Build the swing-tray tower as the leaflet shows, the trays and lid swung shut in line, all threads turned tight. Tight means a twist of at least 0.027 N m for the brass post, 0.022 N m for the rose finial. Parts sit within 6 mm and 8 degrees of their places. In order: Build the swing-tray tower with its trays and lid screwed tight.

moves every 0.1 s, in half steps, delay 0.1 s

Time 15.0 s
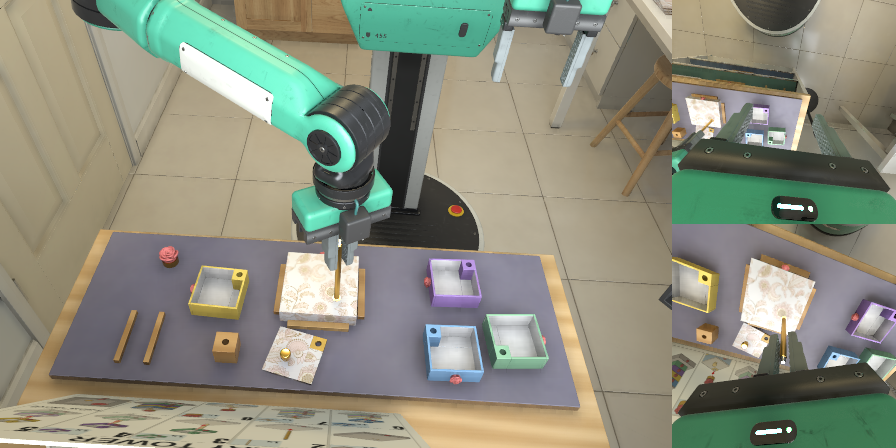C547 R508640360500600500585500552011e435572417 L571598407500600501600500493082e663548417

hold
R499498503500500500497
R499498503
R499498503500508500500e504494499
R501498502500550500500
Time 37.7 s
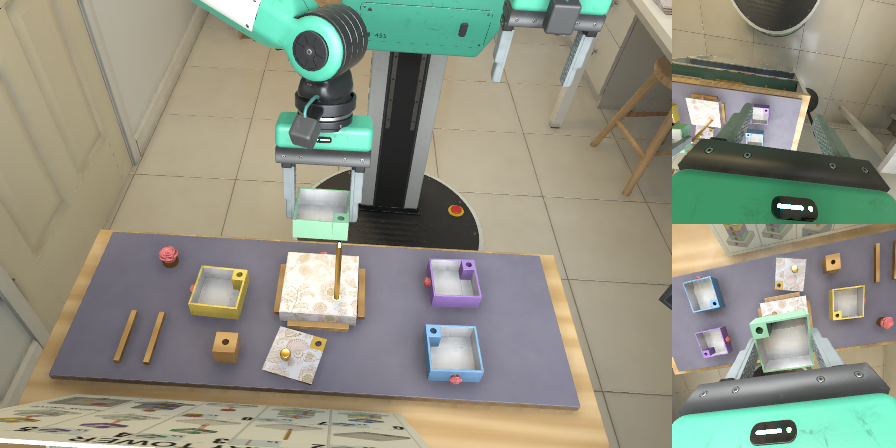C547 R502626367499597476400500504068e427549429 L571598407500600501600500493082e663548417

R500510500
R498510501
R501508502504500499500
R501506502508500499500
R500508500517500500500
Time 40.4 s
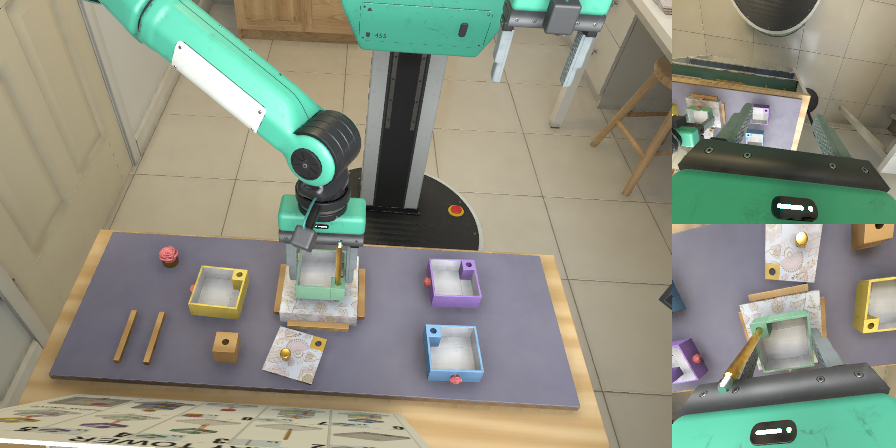C547 R502657366500599489400500504068e432565420 L571598407500600501600500493082e663548417

R499502503500500500516
hold
R501500502
hold
hold
hold
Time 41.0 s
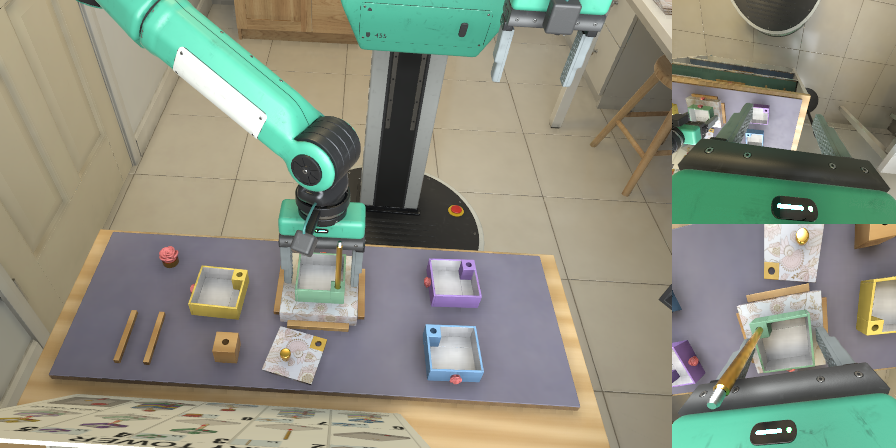C547 R502658366500599489400500504084e432566420 L571598407500600501600500493082e663548417

hold
hold
R499496503
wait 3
R501484508e501488502 L495506493500510500500
R500470513e494478508 L490516484502522499500
R498464511 L482530468506542498500
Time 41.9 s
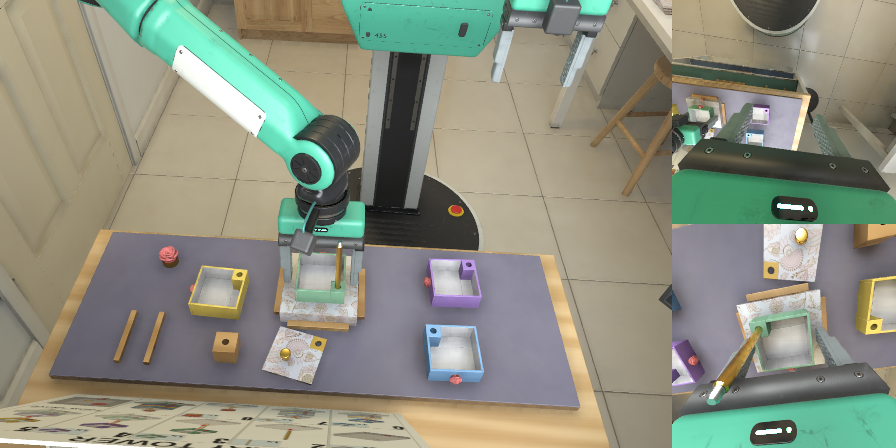C547 R502656367500599489400500504084e431563421 L570599406500600501599500488082e662550416

R491466510 L477542453508558497500
R467460503 L472552440509570497500
R441454502502500499500 L471558436509576495500
R413446499504500501500 L469562437508580493500e440542457
R393440498506500500500 L469566437506578494500e440538462
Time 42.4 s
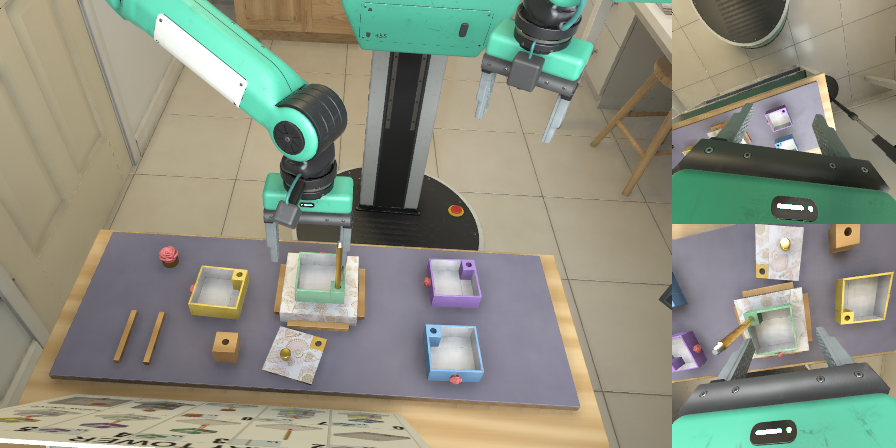C547 R494645368500600490400501503084e422559429 L564612392506600507577500436082e650561405

R382438497506500500500 L473572435506576492500e441540466
R380440496506500500500 L475578437503574490500e440544468
R380442496507500502500 L477586440501570491500e441548472
R382442497507500502500 L479594446501562491500e445544477
R389446497507500502500 L485600457500550494500
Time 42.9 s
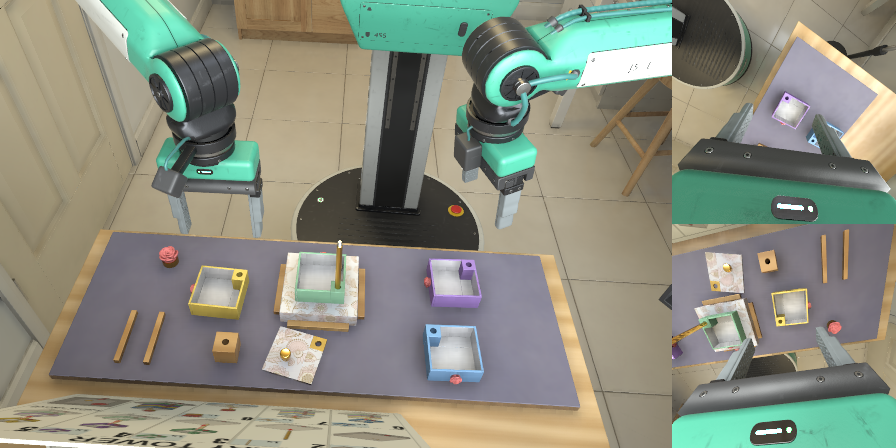C547 R466632367500600495400501503084e410557442 L557630377516598505527501404082e638570399

R401452497 L489596468499536496500
R429466497504500501500 L496576482497520499500
R455476499 L499552492497510499500
R481488500 L502524499
R494494502
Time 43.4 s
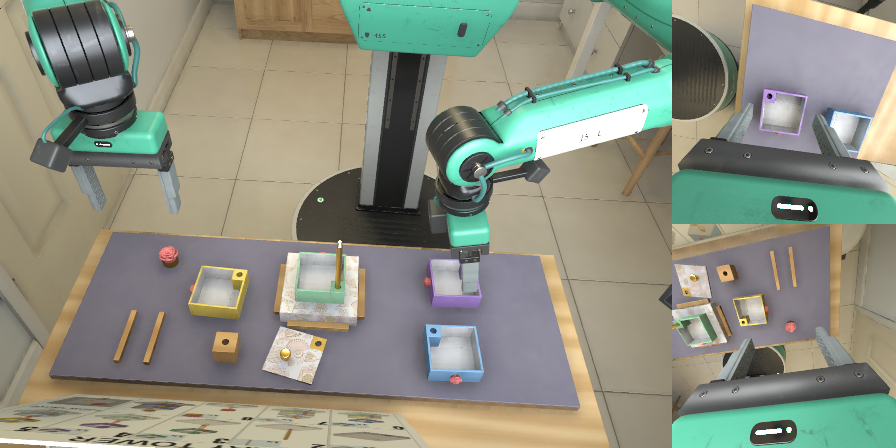C547 R443622366501600500400501503084e403557450 L554652369521598500499501400082e630580396

hold
hold
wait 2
R505498502 L503498501
hold
R504498501
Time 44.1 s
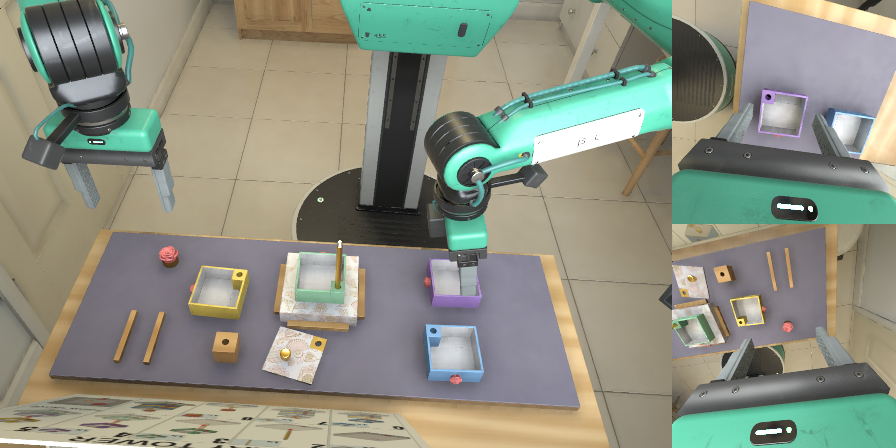C547 R443621366500600500400500503084e403557451 L554653369521598500498500400082e630581396

L503498501
hold
hold
L503510503501498502497
L503524503
L505538502500498500500
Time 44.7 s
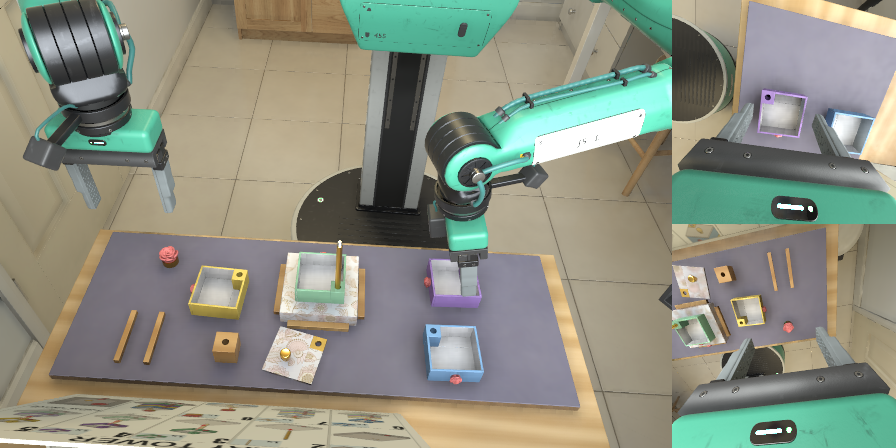C547 R443621366500600500400500503084e403557450 L554653369521598500499500400079e630581396

L503544503498498501500e493518498
Re506494494 L501540502e494518500
L503526501
L503512501
hold
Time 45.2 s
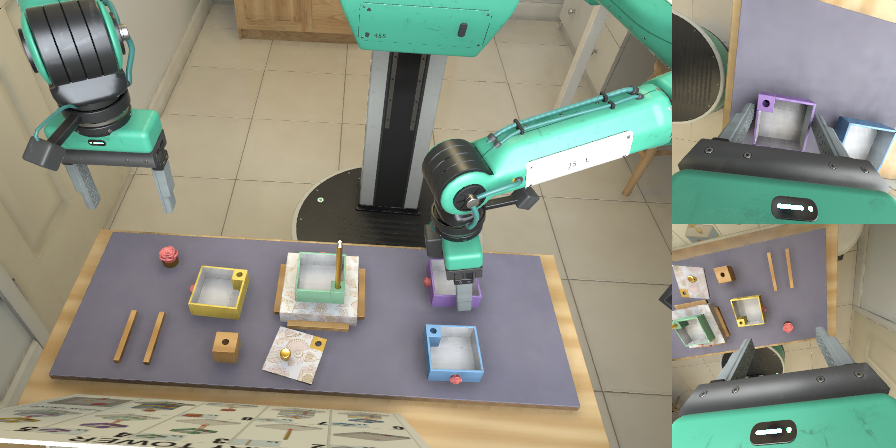C547 R443621366500600500400500503084e404556450 L555664370521598500500500400079e630586396

hold
L501498502500500500497
L501498502500500500496
hold
L503498501500500500497
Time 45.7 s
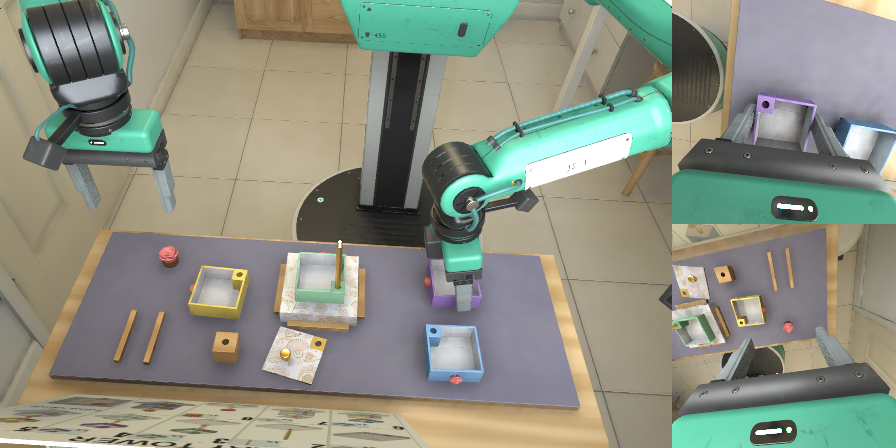C547 R443621366500600500400500503084e404556450 L555664370521598500500500400075e630586396

hold
L503498501500500500497
hold
L501498502500500500497
hold
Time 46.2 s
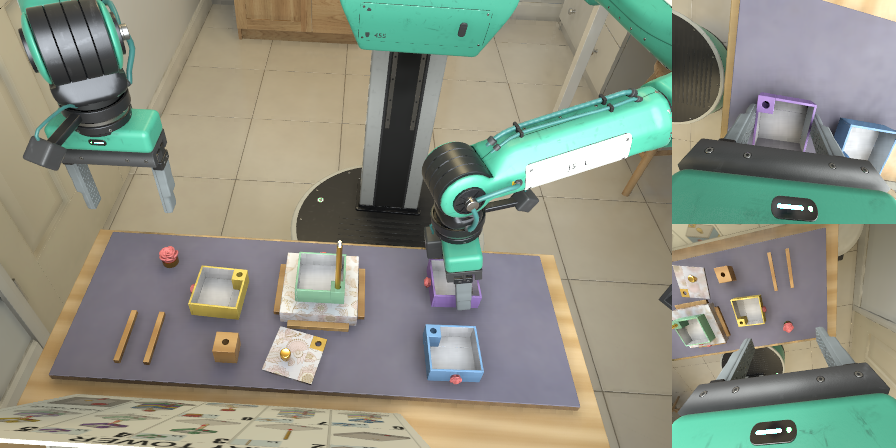C547 R443621366500600500400500503084e404556450 L555664369521598500500500400070e630586396

hold
hold
R503496503
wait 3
L503482501
L503462501
L498432501498504501500
